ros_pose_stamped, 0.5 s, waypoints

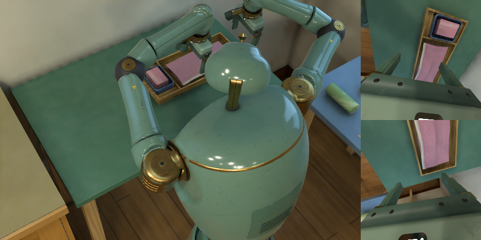R 467 -339 1026, 15 -2 -99, 99 0 15, 100. L 466 -119 1025, 14 0 -99, 99 0 14, 100. Base. Camera -469 564 2169, 51 -34 -79, -55 -84 1
right_pose: {position: {x: 0.4669, y: -0.3392, z: 1.0260}, orientation: {x: 0.705, y: 0.705, z: 0.045, w: 0.058}}
right_gripper: {position: 0.1004}
left_pose: {position: {x: 0.4664, y: -0.1186, z: 1.0249}, orientation: {x: 0.706, y: 0.705, z: 0.050, w: 0.050}}
left_gripper: {position: 0.1003}
base: {forward: 0.0000, left: 0.0000, turn_left: 0.000}

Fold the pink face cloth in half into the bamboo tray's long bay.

finished: true
